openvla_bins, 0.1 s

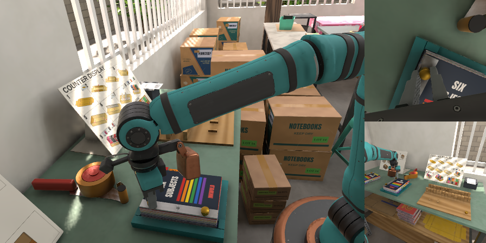R -80 201 612, 5 86 51, -40 -45 80, 19. Base. Camera 1369, -5 -86 -51

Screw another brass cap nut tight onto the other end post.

128 128 128 128 128 128 78 128 128 128
